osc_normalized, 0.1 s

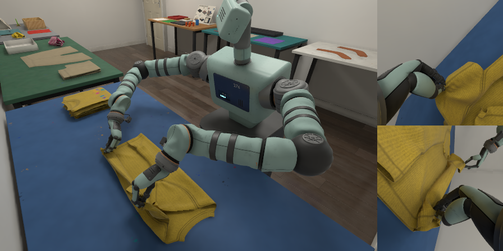R 630 -186 42, 68 -1 -73, 11 99 10, 0, tips 10 39 101, 18 45 104, 4 49 105. L 651 144 99, 20 0 -98, -98 2 -20, 0, tips 10 -41 101, 18 -45 104, 2 -47 105. Base. Camera 778 483 582, -53 -63 -57, -76 65 0

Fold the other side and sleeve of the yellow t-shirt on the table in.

[-0.017, -0.004, -0.008, 0.001, -0.011, 0.000, 1.00, 0.000, 0.000, 0.000, 0.000, 0.000, 0.000, 0.000, 0.000, 0.000, -0.064, -0.002, -0.029, -0.005, -0.016, -0.001, 1.00, 0.000, 0.000, 0.000, 0.000, 0.000, 0.000, 0.000, 0.000, 0.000, 0.000, 0.000, 0.000]
